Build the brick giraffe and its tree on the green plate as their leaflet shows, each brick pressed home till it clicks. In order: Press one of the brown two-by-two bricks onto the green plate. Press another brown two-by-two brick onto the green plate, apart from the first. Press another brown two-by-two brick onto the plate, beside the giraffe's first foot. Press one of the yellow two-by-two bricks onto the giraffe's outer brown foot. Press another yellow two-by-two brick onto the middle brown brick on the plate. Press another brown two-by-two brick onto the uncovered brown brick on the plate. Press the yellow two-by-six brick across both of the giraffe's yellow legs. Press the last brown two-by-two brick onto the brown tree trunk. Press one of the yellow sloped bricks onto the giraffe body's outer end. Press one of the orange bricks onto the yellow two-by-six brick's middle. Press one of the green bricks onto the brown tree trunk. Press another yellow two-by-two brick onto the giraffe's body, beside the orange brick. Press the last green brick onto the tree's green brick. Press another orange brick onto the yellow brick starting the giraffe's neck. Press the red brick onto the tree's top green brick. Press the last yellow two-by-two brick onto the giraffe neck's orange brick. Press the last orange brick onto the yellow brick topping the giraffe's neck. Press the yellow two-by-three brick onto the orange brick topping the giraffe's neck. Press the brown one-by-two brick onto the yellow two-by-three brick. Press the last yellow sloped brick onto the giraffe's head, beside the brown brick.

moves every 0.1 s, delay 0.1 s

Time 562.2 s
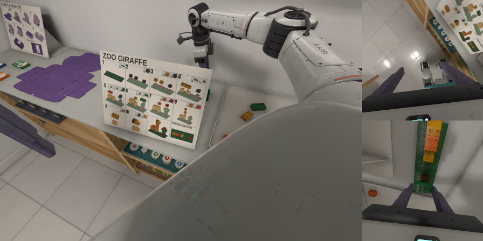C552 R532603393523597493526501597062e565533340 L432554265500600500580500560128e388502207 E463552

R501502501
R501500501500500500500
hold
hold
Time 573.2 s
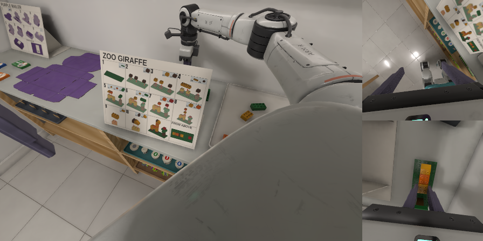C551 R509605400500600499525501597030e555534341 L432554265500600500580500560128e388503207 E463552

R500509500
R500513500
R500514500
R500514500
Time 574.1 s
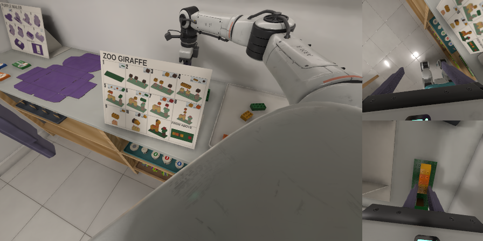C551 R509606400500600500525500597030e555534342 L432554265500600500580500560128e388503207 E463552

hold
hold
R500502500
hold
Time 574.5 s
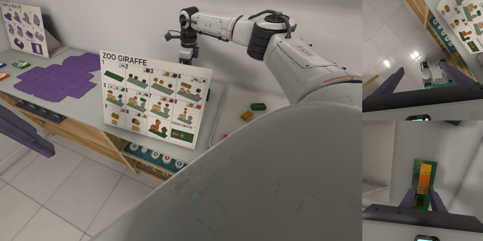C552 R508607400500600500524500597042e555535341 L432554265500600500580500560128e388502207 E463552

R501498500
R501493500
R503486499
R513481495500499500500
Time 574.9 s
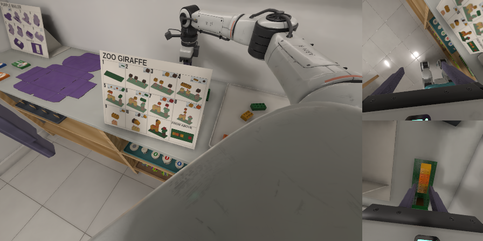C552 R509605400500600500524500597042e556534341 L432554265500600500580500560128e388502207 E463552

R526480490500498500500
R538487486499497500500
R545496483499495500500e549495488
R549502481499495500500
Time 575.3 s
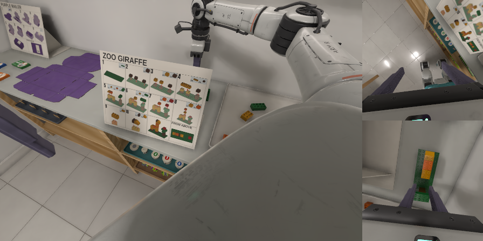C551 R522598395500600500521500598042e569531340 L432554265500600500580500560128e388502207 E463552

R549504481499495500500
R549505482500495500500
R549505481500495500503
R549505481499496499500
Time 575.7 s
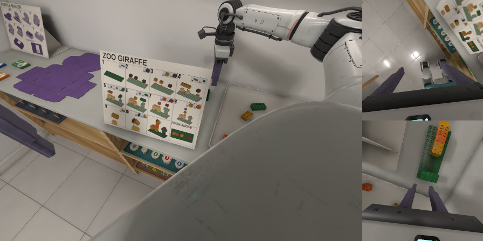C552 R543600387499600501513499599042e591531331 L432554265500600500580500560128e388502207 E463552

R549505481499496499500
R549505481499495500500
R550505482499495500500
R550505482499495499500
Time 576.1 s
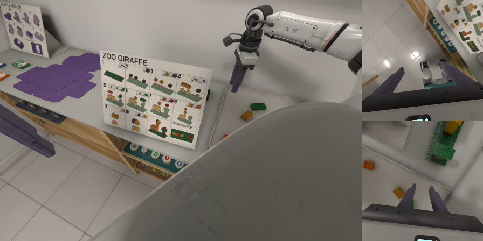C552 R565602379499600500506500600045e607534319 L432554265500600500580500560128e388502207 E463552

R549505481500495499500
R547508481500496500500
R544511483499496500500
R536515487499497500500e512504478
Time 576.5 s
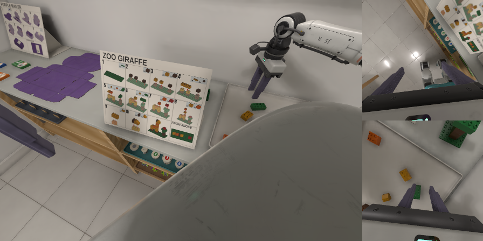C551 R586605371500600500499500600045e618536305 L432554265500600500580500560128e388503207 E463552

R526519490500498499500e508505483
R515518495500498499500
R506515498
R502511499
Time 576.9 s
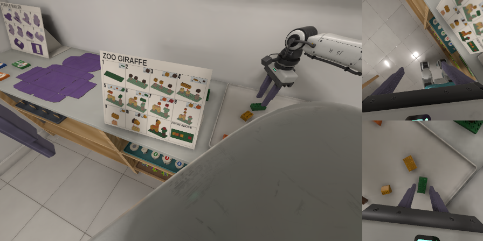C551 R596613368500600500495500600045e622537298 L432554265500600500580500560128e388502207 E463552

R500506500
hold
hold
hold
R500504500
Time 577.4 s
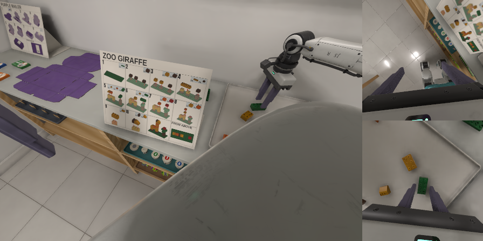C552 R596615367500600500495500600045e622537298 L432554265500600500580500560128e388503207 E463552

R500509500
R500512500
R500512500
R500510500
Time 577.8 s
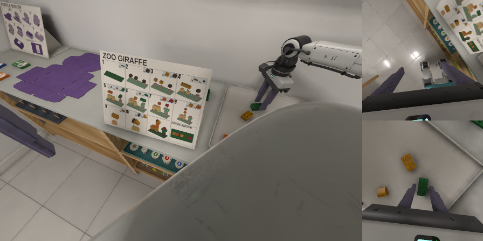C552 R596619367500600500495500600045e622537298 L432554265500600500580500560128e388502207 E463552

R500506500
R500503501
R500501500
hold
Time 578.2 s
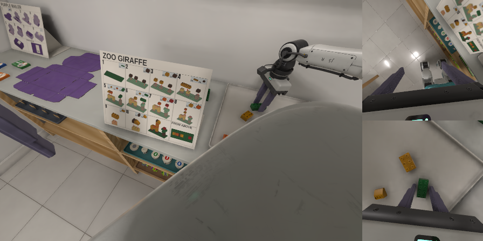C551 R596621367500600500495500600045e622537299 L432554265500600500580500560128e388503207 E463552

R500499500500500500475
hold
R500500500
hold
hold
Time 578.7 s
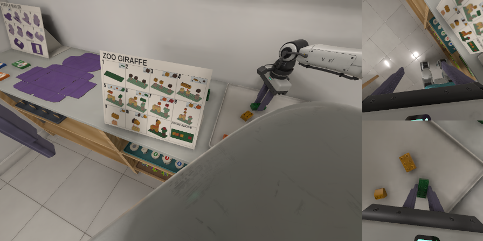C551 R596621367500600500495500600031e622537299 L432554265500600500580500560128e388503207 E463552

hold
R500499500
R499494501
R495487502500501500500
R486480506500502500500
R477475510500503500500
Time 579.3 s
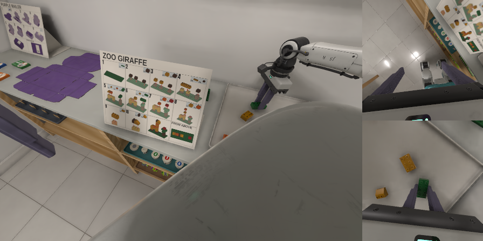C552 R595618368500600500496500600030e622536299 L432554265500600500580500560128e388503207 E463552

R467473514500504500500
R460474516500505500500
R456477518500506500500
R455479519500506500500
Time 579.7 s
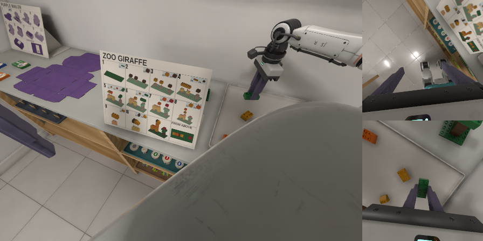C551 R581607373500600500502500600030e617536307 L432554265500600500580500560128e388502207 E463552

R454482520500506500500
R453484520500507500500
R452487520500507500500e466491529
R452489520501506501500e464488528
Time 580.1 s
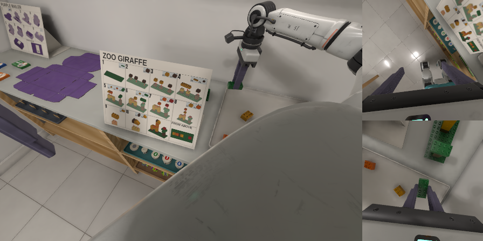C551 R561599382501600499512500599030e605534321 L432554265500600500580500560128e388502207 E463552

R453493520501506501500e463492526
R455496519501506500500e461495523
R462503516501505500500
R471506513501504500500
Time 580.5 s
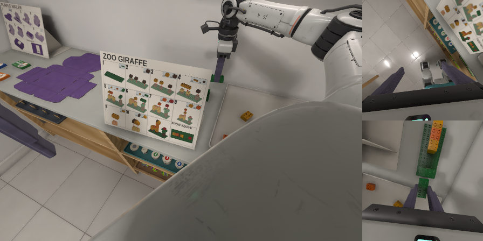C551 R541596390500600499521501598030e588530333 L432554265500600500580500561128e388503207 E463552

R482509508
R491510504500501501500
R498507501
hold
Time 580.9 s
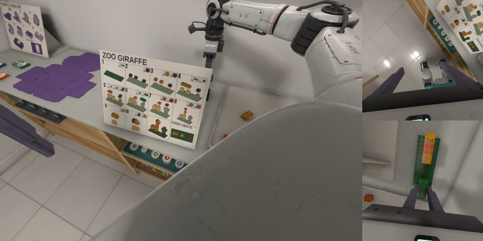C552 R532599394500600500525500597030e580530336 L432553265500600500580500560128e388502207 E463552

R500500500
hold
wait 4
R500501501501499499500
R500503501
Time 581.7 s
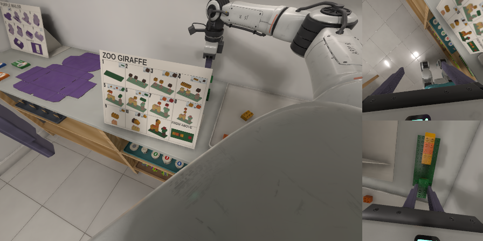C552 R532599394500600500525500597030e580530336 L432553265500600500580500560128e388502207 E463552

R499505500
R500507500
R500510500
R500514500
